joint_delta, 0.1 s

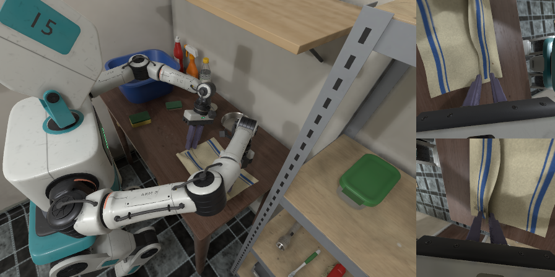R joints 103 24 -110 67 -71 106 -56, 487 -236 39, -34 -24 -91, 93 6 -37, 19. L joints 97 13 -99 68 -57 89 -30, 455 13 40, -35 -19 -92, -93 -8 37, 23. Torso joints 194. Base. Camera 205 -567 769, 34 59 -73, 89 -46 5

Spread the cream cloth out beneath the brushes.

R498482501462498510480507 L502489503467502516483503 B500500500
